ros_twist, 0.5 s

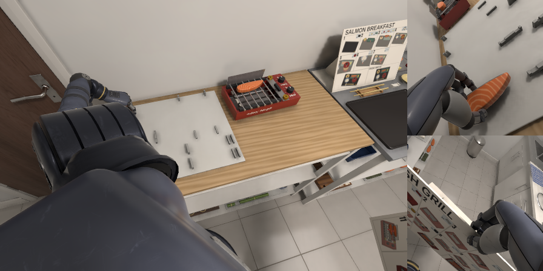R 417 -375 384, -16 14 -98, 73 -65 -21, 0, tips 15 38 125, 21 53 125, 4 50 126, -12 47 121, -27 50 109. L 198 707 43, 0 0 -100, -89 46 0, 23, tips 15 -20 124, 15 -72 125, 7 -44 67, -9 -40 59, -21 -40 54. Base. Head 49 56. Camera 97 54 697, 37 42 -83, 75 -66 0

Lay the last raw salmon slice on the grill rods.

right_twist: {linear: {x: 0.000, y: 0.000, z: 0.000}, angular: {x: 0.00, y: 0.00, z: 0.00}}
right_gripper: {position: 0.000}
right_thumb: {thumb_x: 0.000, thumb_y: 0.000, thumb_z: 0.000}
right_index: {index_x: 0.000, index_y: 0.000, index_z: 0.000}
right_middle: {middle_x: 0.000, middle_y: 0.000, middle_z: 0.000}
right_ring: {ring_x: 0.000, ring_y: 0.000, ring_z: 0.000}
right_little: {little_x: 0.000, little_y: 0.000, little_z: 0.000}
left_twist: {linear: {x: 0.119, y: -0.079, z: 0.087}, angular: {x: 0.00, y: -0.01, z: 0.39}}
left_gripper: {position: 0.007}
left_thumb: {thumb_x: 0.001, thumb_y: -0.002, thumb_z: 0.002}
left_index: {index_x: 0.000, index_y: 0.003, index_z: -0.001}
left_middle: {middle_x: 0.000, middle_y: -0.002, middle_z: -0.005}
left_ring: {ring_x: -0.002, ring_y: -0.003, ring_z: -0.003}
left_little: {little_x: -0.001, little_y: -0.003, little_z: -0.004}
cmd_vel: {linear: {x: 0.000, y: 0.000}, angular: {z: 0.000}}
head: {pan: 0.00, tilt: 0.00}
